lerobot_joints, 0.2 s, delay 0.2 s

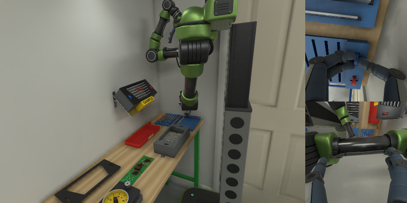R joints 2 80 130 1 111 -1, 253 -230 1513, 0 0 -100, 100 0 0, 126, tips 0 -75 146, 12 74 147, -12 74 147. L joints -74 29 60 18 -53 151, 230 -386 876, -1 0 -100, -11 -99 0, 2, tips 0 10 128, 12 -9 131, -12 -9 130. Torso joints 708. Base. Camera -54 969 1471, 40 -86 -31, -92 -40 -7
{"right_j1.pos": 1.8, "right_j2.pos": 79.7, "right_j3.pos": 129.8, "right_j4.pos": 1.2, "right_j5.pos": 110.6, "right_j6.pos": -0.9, "right_grip.pos": 100, "right_thumb_x.pos": 0.0, "right_thumb_y.pos": -74.9, "right_thumb_z.pos": 145.6, "right_index_x.pos": 11.5, "right_index_y.pos": 73.6, "right_index_z.pos": 146.7, "right_middle_x.pos": -11.5, "right_middle_y.pos": 73.6, "right_middle_z.pos": 146.7, "left_j1.pos": -73.6, "left_j2.pos": 29.2, "left_j3.pos": 60.1, "left_j4.pos": 18.4, "left_j5.pos": -53.0, "left_j6.pos": 151.1, "left_grip.pos": 2, "left_thumb_x.pos": 0.0, "left_thumb_y.pos": 10.1, "left_thumb_z.pos": 128.1, "left_index_x.pos": 11.5, "left_index_y.pos": -9.2, "left_index_z.pos": 130.5, "left_middle_x.pos": -11.5, "left_middle_y.pos": -9.4, "left_middle_z.pos": 130.1, "t1.pos": 708.5, "forward.pos": 0.0, "left.pos": 0.0, "turn_left.pos": 0.0}

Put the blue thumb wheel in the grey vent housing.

{"right_j1.pos": 1.6, "right_j2.pos": 79.7, "right_j3.pos": 129.8, "right_j4.pos": 1.1, "right_j5.pos": 110.5, "right_j6.pos": -0.8, "right_grip.pos": 100, "right_thumb_x.pos": 0.0, "right_thumb_y.pos": -74.8, "right_thumb_z.pos": 145.6, "right_index_x.pos": 11.5, "right_index_y.pos": 73.6, "right_index_z.pos": 146.8, "right_middle_x.pos": -11.5, "right_middle_y.pos": 73.6, "right_middle_z.pos": 146.8, "left_j1.pos": -73.2, "left_j2.pos": 26.4, "left_j3.pos": 69.8, "left_j4.pos": 17.4, "left_j5.pos": -59.6, "left_j6.pos": 153.1, "left_grip.pos": 0, "left_thumb_x.pos": 0.0, "left_thumb_y.pos": 4.6, "left_thumb_z.pos": 124.8, "left_index_x.pos": 11.5, "left_index_y.pos": -4.1, "left_index_z.pos": 127.6, "left_middle_x.pos": -11.5, "left_middle_y.pos": -4.8, "left_middle_z.pos": 128.1, "t1.pos": 708.5, "forward.pos": 0.0, "left.pos": 0.0, "turn_left.pos": 0.0}
